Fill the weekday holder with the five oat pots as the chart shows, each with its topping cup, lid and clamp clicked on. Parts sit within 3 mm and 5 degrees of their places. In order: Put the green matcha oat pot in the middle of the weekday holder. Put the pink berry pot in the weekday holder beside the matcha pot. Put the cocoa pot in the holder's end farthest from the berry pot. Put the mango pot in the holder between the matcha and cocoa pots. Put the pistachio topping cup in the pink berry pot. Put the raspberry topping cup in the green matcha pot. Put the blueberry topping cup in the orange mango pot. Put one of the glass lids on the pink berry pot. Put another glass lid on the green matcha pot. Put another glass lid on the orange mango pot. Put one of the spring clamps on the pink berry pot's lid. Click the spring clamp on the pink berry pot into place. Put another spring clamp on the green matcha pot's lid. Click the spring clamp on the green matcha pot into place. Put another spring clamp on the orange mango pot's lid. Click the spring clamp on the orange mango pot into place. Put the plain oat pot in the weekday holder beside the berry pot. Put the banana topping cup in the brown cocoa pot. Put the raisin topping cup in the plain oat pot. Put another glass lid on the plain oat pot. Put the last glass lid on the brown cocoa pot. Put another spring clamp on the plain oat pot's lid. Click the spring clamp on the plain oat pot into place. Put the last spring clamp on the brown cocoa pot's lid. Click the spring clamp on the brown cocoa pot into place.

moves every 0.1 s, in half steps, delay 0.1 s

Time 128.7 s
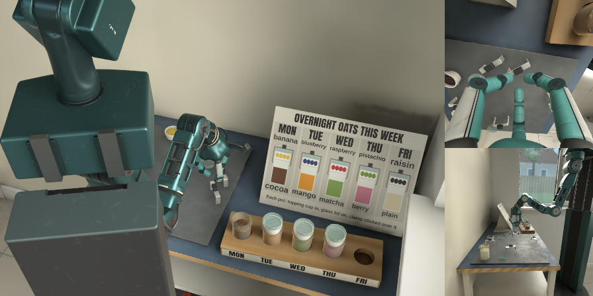C545 R488778504500600500434500425026t500478653i518510652m481511652e454745434

R500516500
R499530498
R499540498501502502500
R499544498
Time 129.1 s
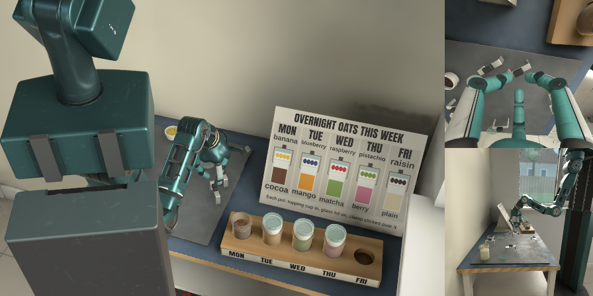C545 R488783504500600500434500425027t500478653i519511653m481511652e453745432

R502542499
R500532500
R499520498
hold
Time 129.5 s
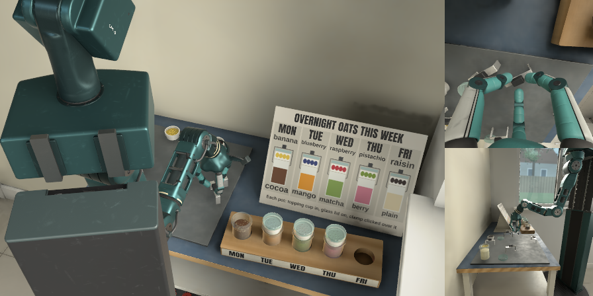C545 R488790504499600500434500425027t500478653i519511653m481511652e452746431

R500502500
hold
Rt500506500i495497500m504498500
R500500500
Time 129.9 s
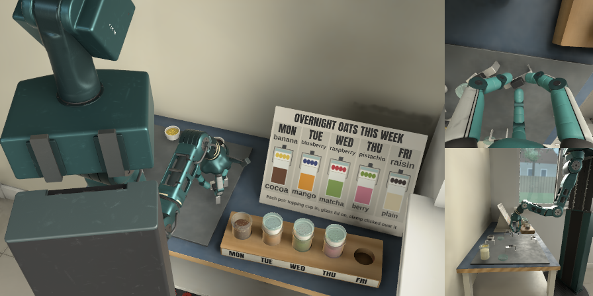C545 R488791504499600500434500425026t500479653i518510653m481511652e452746431

Rt500506500i495497500m504497500
Rt500505500i496498500m504497500
Rt500502500i499499500m502499500
Rt500504498i495497497m504498498
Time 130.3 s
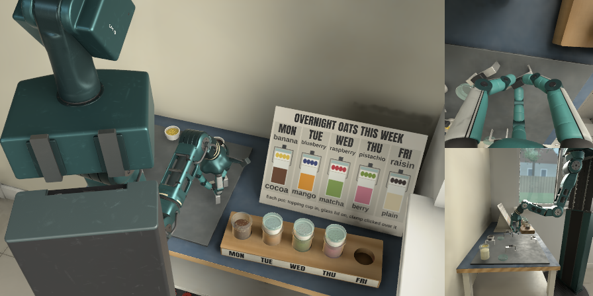C545 R488791504499600500434500425016t500484653i514508653m485509653e452746431

Rt500504497m505497497
Rt500506497i493496497m506496497
hold
hold
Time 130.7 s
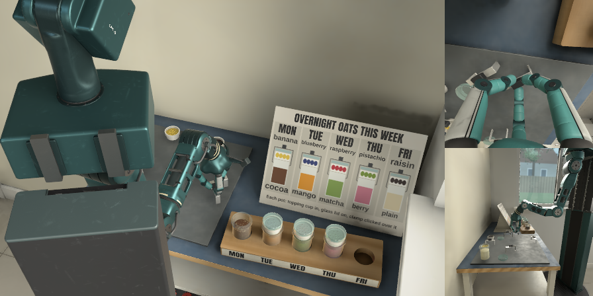C545 R488791504499600500434500425014t500485652i512507652m486508652e452746431

R502486499
R504468499500502500500
R511442494500506500500
R521422487500510500500
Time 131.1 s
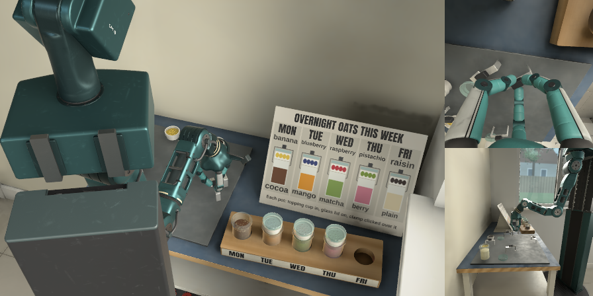C545 R489784504500600501432500427013t500486652i512507653m486508652e453745432

R536416475500518500500
R549424465500528500500t500506498i493496497m507496497
R556444460498534501500i493496496m508495496
R557462462498536501500
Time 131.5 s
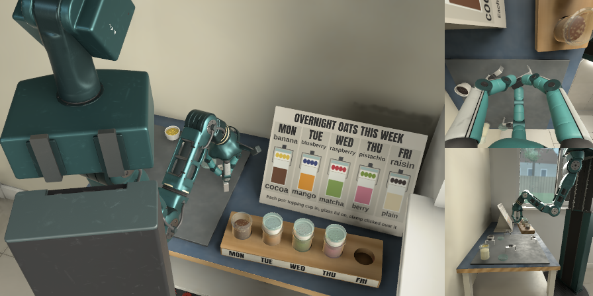C545 R499769497500600501420500440013t500486653i512507653m486508652e458744435

R554476465497538499500
R548484467499538498500
R544488469500538500500
R543490471498538501500
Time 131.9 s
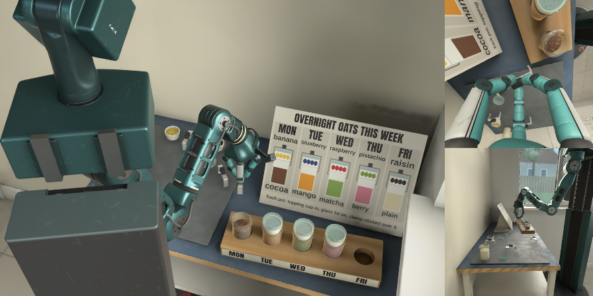C545 R510765490500600501406500465013t500486653i512507652m486508652e462743437

R544492473497538499500
R543494471499538498500
R541494472500536500500
R540492474498536501500
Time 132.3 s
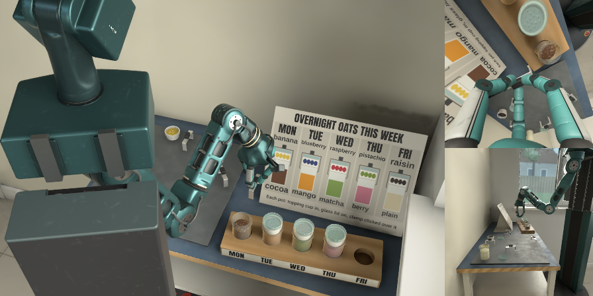C545 R519763483500600501400500493013t500486653i512507652m486508652e466741438

R538492475497538499500
R538492475499538498500
R539494472500538500500
R539492472500538500500
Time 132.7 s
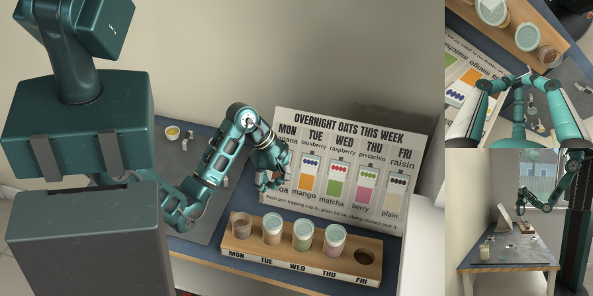C545 R527762478500600500402500521013t500486653i512507652m486508652e472738440

R538492475500536500500
R538492475499536498500
R539494472497538499500
R539492472498538501500
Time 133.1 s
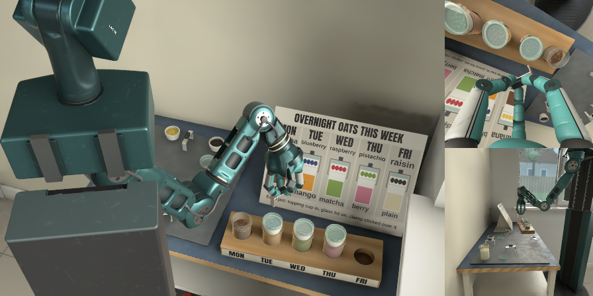C545 R536760472501600500412501548013t500486653i512507652m486508652e478735442

R540492474500538500500
R542492474500536500500
R543492471500536500500
R543492469499538498500
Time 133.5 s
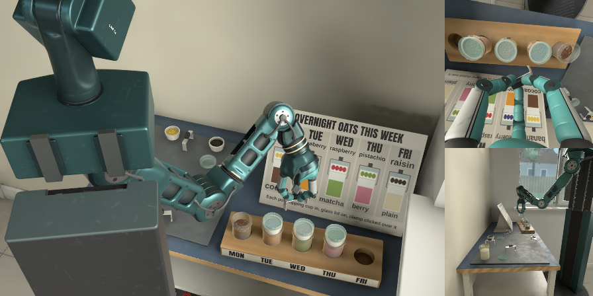C545 R545758466500600500429500570013t500486653i512507652m486508652e486731443

R544494469498538501500
R548494467498536501500
R552494466500538500500
R555498463499538498500
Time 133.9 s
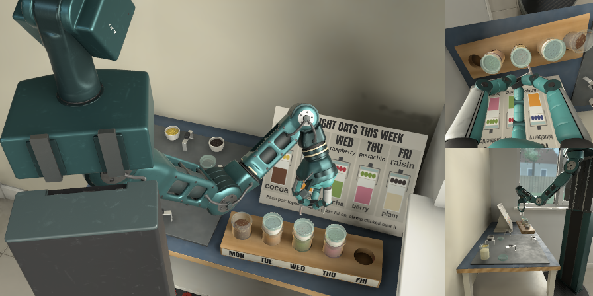C545 R555757459500600500451500587013t500486653i512507652m486508652e495724442

R558506460499534498500
R556516460500530500500
R540524474500520500500
R521526487499510498500i493497497m507495496
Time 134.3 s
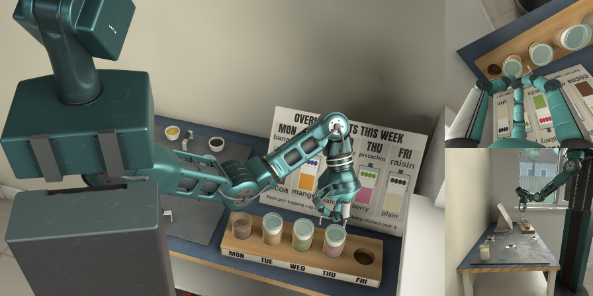C545 R566760451499600499472501596013t500486653i512507652m486508652e504717440

R507516496
hold
hold
hold
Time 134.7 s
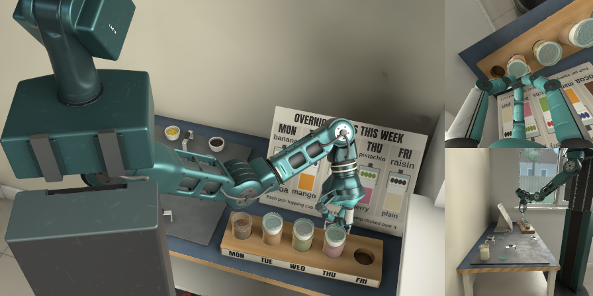C545 R567762451500600499473501596013t500486653i512507652m486508652e504717440

hold
R502504499
R501506497
R499508498
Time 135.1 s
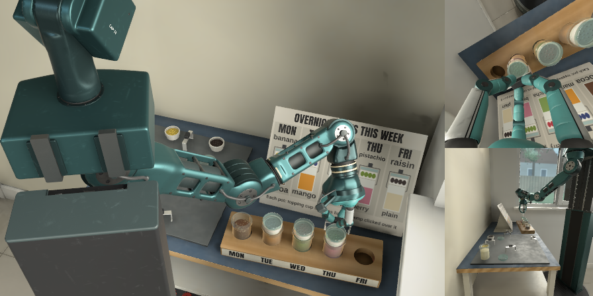C545 R568763450500600499473501596013t500486653i512507652m486508652e504717440

R499510498
R500510500
R500510500
R500510500
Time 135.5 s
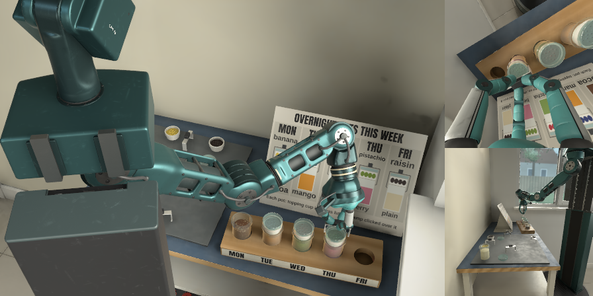C545 R568765450500600499473501596013t500486653i512507652m486508652e504718440

R500510500
R500510500
R498510501
R498510501
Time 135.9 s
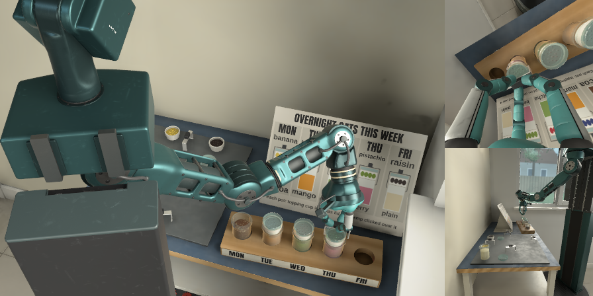C545 R568768450500600499473501596013t500486653i512507652m486508652e503718439

R500510500
R500510500
R500510500
R500512500
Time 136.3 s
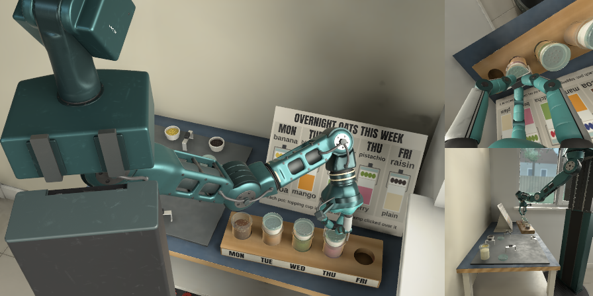C545 R568770450500600499473501596013t500486653i512507652m486508652e503718439

R500512500
R500510500t500507497i493497497m507495496
R500508500
hold
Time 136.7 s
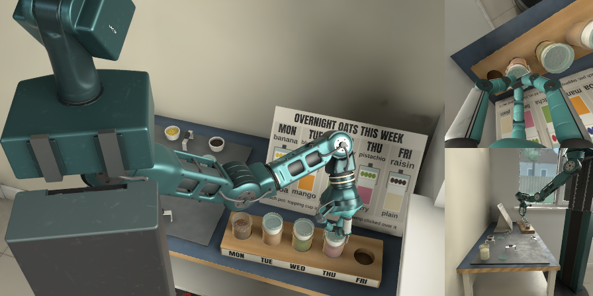C545 R568772450500600499473501596013t500486653i512507652m486508652e503718439

R500502500
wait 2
Rt500503499i497499499m504497499
Rt500501500i499500500m501500500
Rt500499500i501501500m499500500
R500502500501500502500t500498500i502501500m499501500
Rt500498500i502501500m498501500
Ri502501500
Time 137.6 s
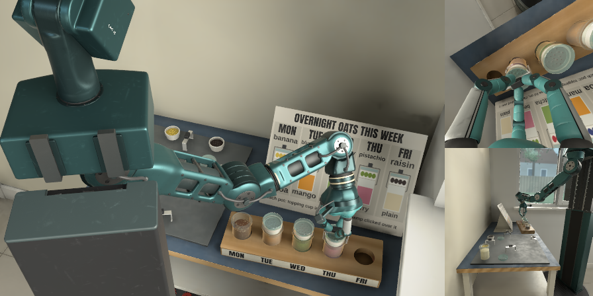C545 R568772450500600499473501596016t500484653i513508652m485509653e503718439

Ri502501500m499501499
Ri503501500m500500499
R498498501i503502501m502499500
R498496501
R500488500t500499499m501499500
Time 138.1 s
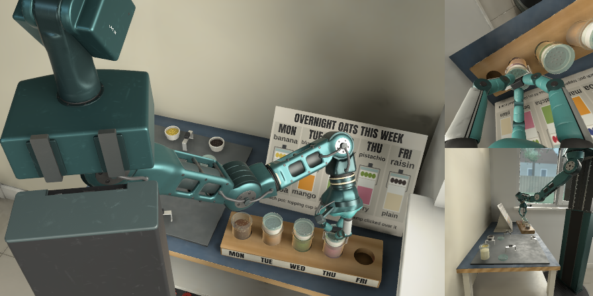C545 R567772450500600499473500596019t500483653i516509652m484509652e503718439

R500476500i499500500
R504474499t500506499i495497500m504498500
R506482500t500505500
R506492500t500505500i495497500m504498500
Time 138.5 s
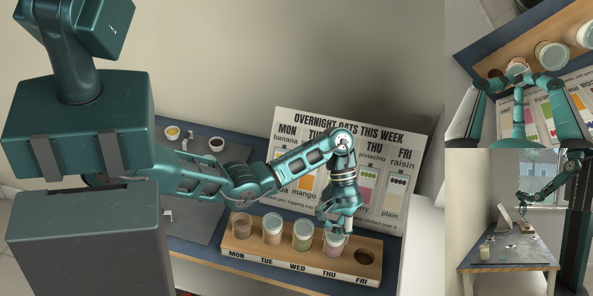C545 R568768450500600499473501596014t500485652i514508653m486508652e504717439

R504498499t500505500i495497500m504498500
Rt500505500i495497500m504498500
R500502500t500505500i495497500m504498500
R498504501t500505500i495497499m504497500
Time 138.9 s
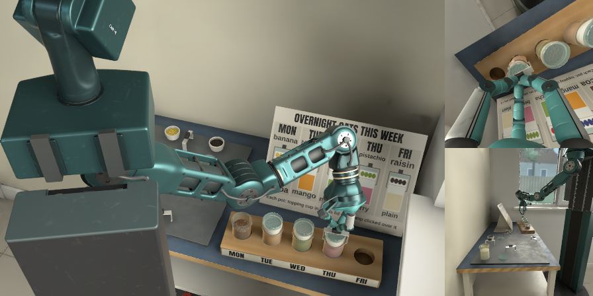C545 R569768450500600499473501596002t500491652i508505653m491505653e505717439

R498506501m505497500
R500508500t500503498i495497497m504498498
R500510500t500505497i492496496m506496496
R500510500t500506497
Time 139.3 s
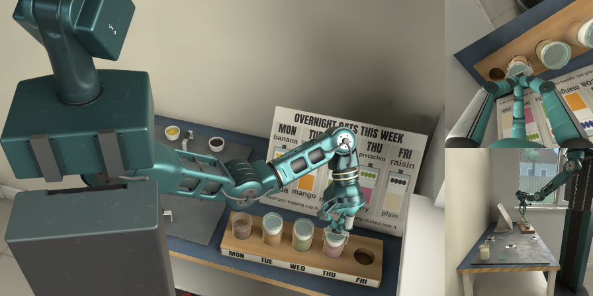C545 R569769450500600499473501596000t500492653i507504653m493504653e504717439

R497512499
R497516499t500509496i489494494m510494494
R498522501t500516491i479488486m519489487
R498524501t500523485i471484477m527484478
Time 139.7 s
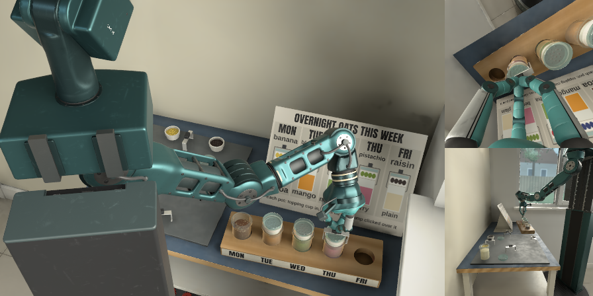C545 R569769450500600500473501596000t500493653i506504653m493504653e504717440

R498526501i472484478
Rt500522486m526485479
R498526501
hold
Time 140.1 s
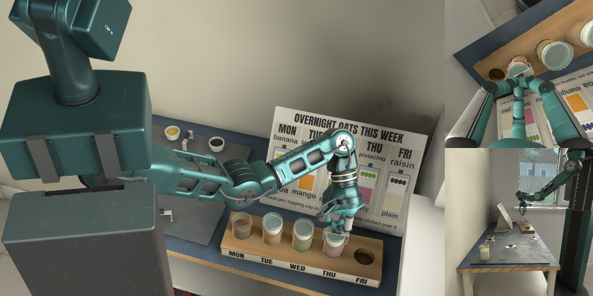C545 R569770450501600499473501596000t500494652i506503652m494503652e504717440

hold
R500514500t500530479i464479466m534480467
R500504500t500532476i462478462m536479463
R500492500
R498480501m536479463
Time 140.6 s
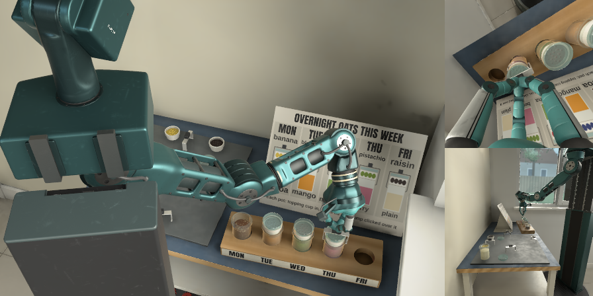C545 R569769450500600499473501596000t500494652i505503652m495503652e504717439

R492472502i462478461
R482472510500496500500
R458476526500486500500
R433480541500476500500i463478462
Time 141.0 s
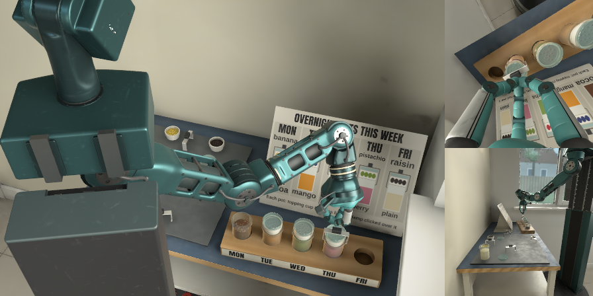C545 R564764453500600500468500595000t500494652i505503652m495503652e501720440

R419490550500468500500t500522484i472484475m527485476
R416498551500464500500t500501495i494497492m505497493
R421504547500462500500t500485500i512507500m488507500
R428508545501462502500t500484501i514508501m486508501
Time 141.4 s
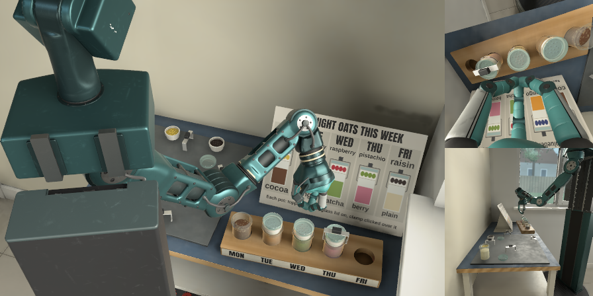C545 R547763463501600499445501584001t500490650i507504650m492504650e487730442

R432508543501462502500
R436508542501462502500
R437510540500462500500
R438508537500462500500
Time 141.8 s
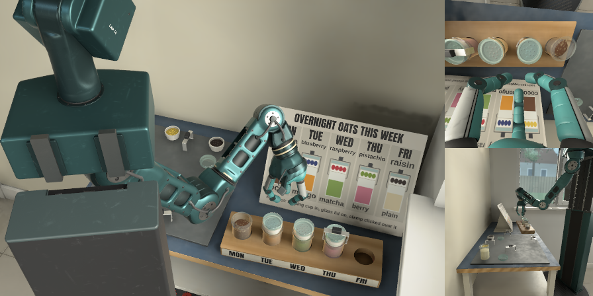C545 R533764472501600500424501565028t500477652i519511653m480511652e477735443

R440508536501462502500
R444508535501462502500
R445508533500464500500
R445506533500464500500
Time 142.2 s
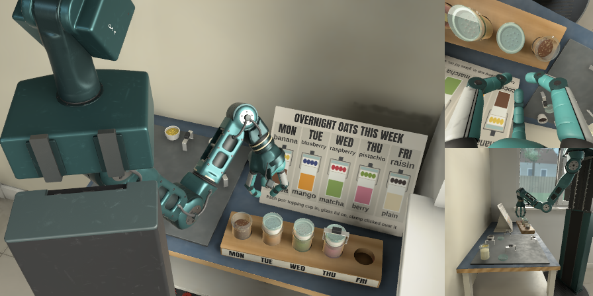C545 R520766480501600499409501541029t500477652i520511653m480511652e468739442

R446508535501462502500
R446508535501462502500
R447506532502462499500
R447506532502462499500
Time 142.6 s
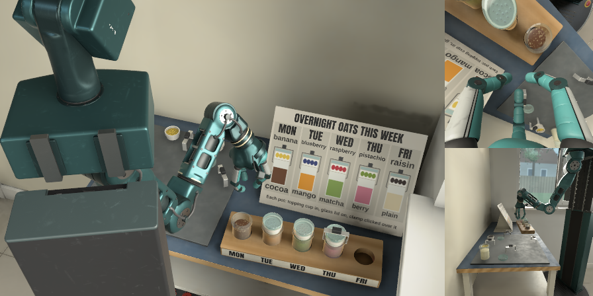C545 R509767487501600500401501513029t500477652i520511653m480511652e461741440

R447506532501464502500
R449506531501464502500
R449508531501462502500
R447508532500462500500
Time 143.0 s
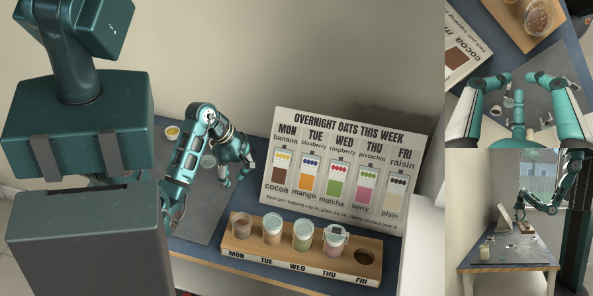C545 R497769494500600500401500485029t500477652i520511653m480511652e457743439

R447506532500462500500
R447506532501464502500
R447508532501464502500
R447508532501462502500
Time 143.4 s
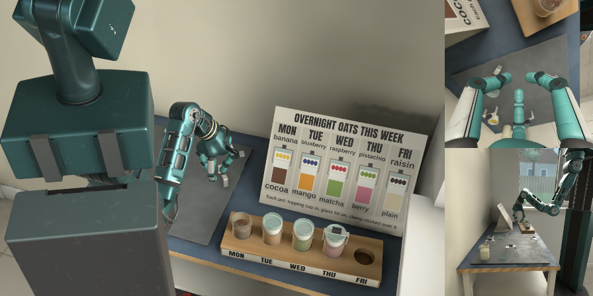C545 R486770501500600499409500459029t500477652i520511653m480511652e453743439

R447506532500462500500
R446506535502462499500
R444506535503462501500
R444508535501462502500
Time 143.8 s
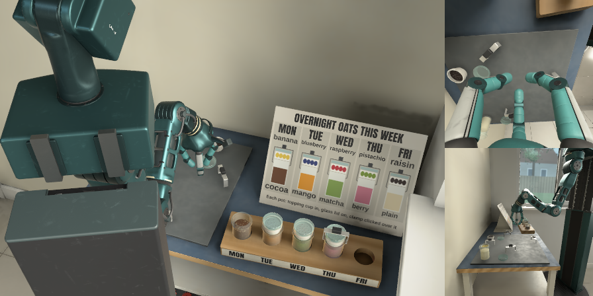C545 R474772509500600500425500434029t500477652i520511653m480511652e450743439

R442506536500464500500
R442508536500464500500
R440508536501462502500
R437508538501462502500
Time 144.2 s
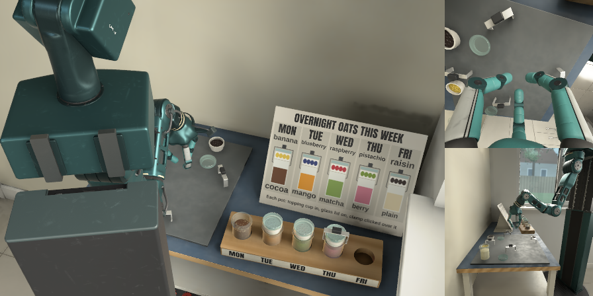C545 R462774516500600499446499416029t500477652i520511653m480511652e447742442

R433506541501462502500
R430508544501462502500
R427510547502464499500
R423510548502464499500
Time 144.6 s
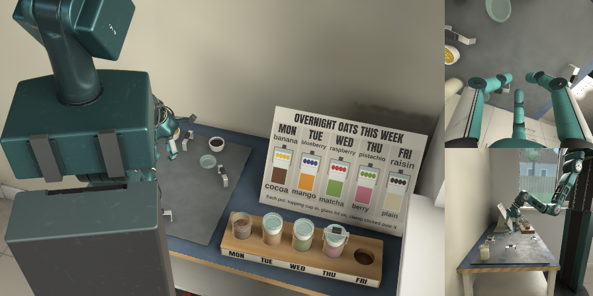C545 R447775526501600499471499404029t500477652i520511653m480511652e443740448

R419510550501466502500
R423510546501470502500
R442510534501478502500
R465506522501488502500
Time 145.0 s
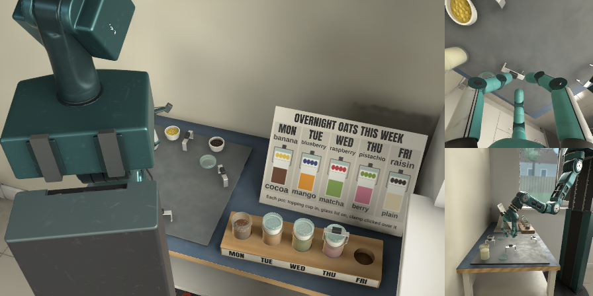C545 R431778536500600499493499400029t500477652i520511653m480511652e438736455

R484502509
hold
hold
hold
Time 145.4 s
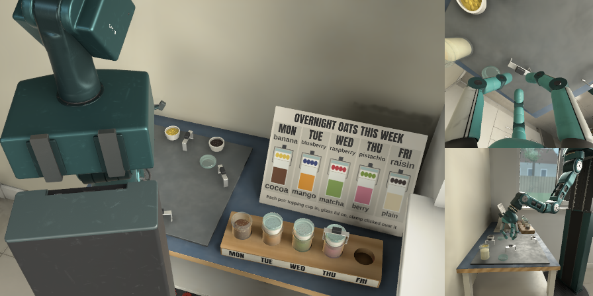C545 R429778537500600499495499400029t500477652i520511653m480511652e438735456

R500508500
R501516502
R502528499
R502538499502500499500
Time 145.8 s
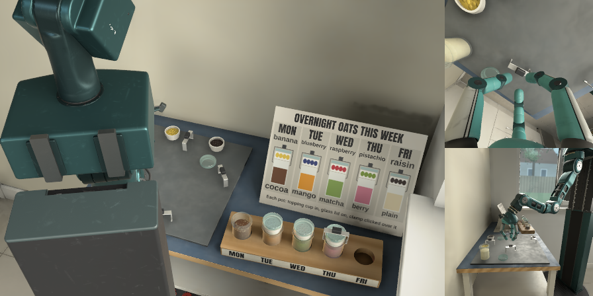C545 R429781537500600499495499400029t500477652i520511653m480511652e438736455

R499544498
R499544498
R500534500
R500520500
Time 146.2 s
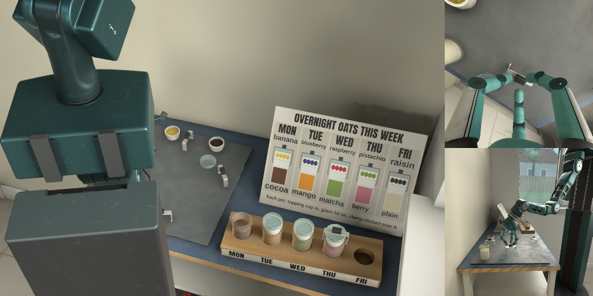C545 R429790537500600500495500400029t500477652i520511653m480511652e438736454

R500508500
hold
hold
Rt500503500i497498500m502499500
Rt500505500i495497500m504498500
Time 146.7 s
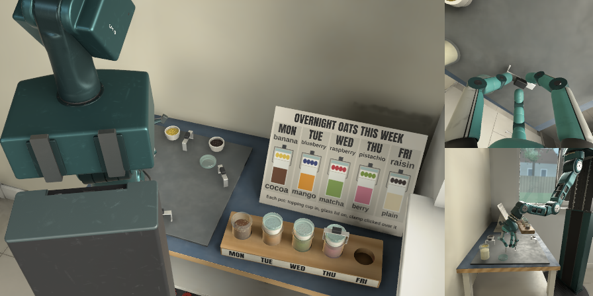C545 R429791537500600500495500400028t500478652i519511653m480511652e438737454

Rt500505500
Rt500505500i495497500m504498500
Rt500505500i496498500m504498500
Rm504498500
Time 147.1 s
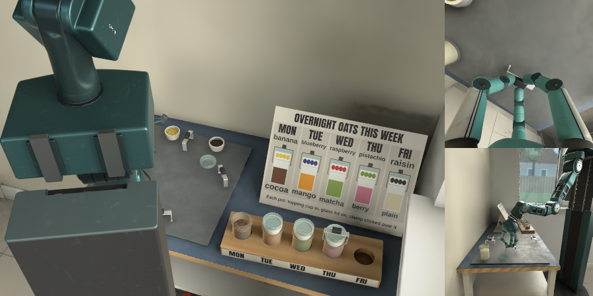C545 R429791537500600500495500400016t500484653i514508653m485509653e438737454

Rt500501499i497498498m502499499
Rt500504497i492496495m506497496
Rt500505497m506496496
Ri494496497
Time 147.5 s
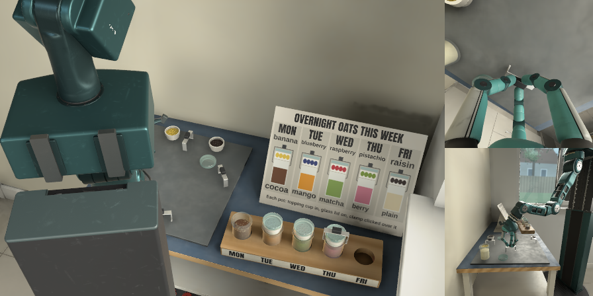C545 R429791537500600500495500400013t500486652i512507652m486508652e438737454

hold
hold
R505488496500502500500
R514476491500504500500
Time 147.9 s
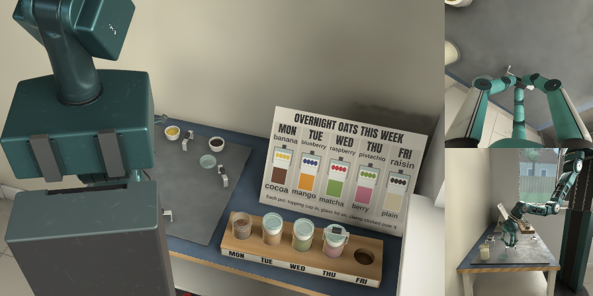C545 R429790536500600500494500400013t500486652i513507652m486508652e438737454

R536466475500508500500
R558460460500514500500
R574462448500522500500
R582466443499528498500
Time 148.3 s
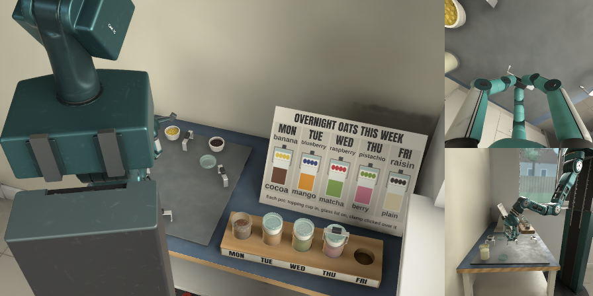C545 R440782529500600501484501401013t500486652i513507652m486508652e442740447

R586472442497532499500
R586474442498534501500
R584478443498536501500
R582480443497536499500
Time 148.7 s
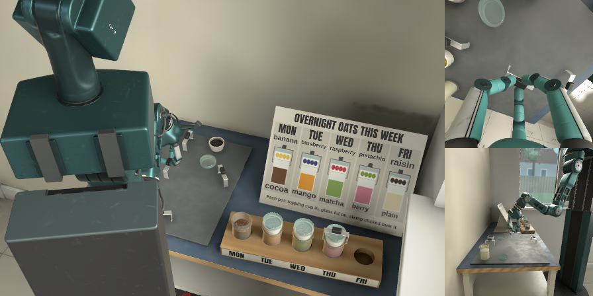C545 R458776517500600501460501408013t500486652i513507652m486508652e447744439

R581480446497538499500
R576482450497538499500
R574484450499536498500
R572484451499536498500
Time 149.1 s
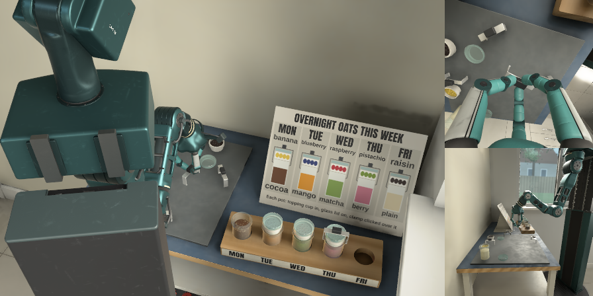C545 R475772505500600501437500423013t500486652i513507652m486508652e450745434

R570484452498538501500
R571482454498538501500
R571484454499536498500
R571484454499536498500
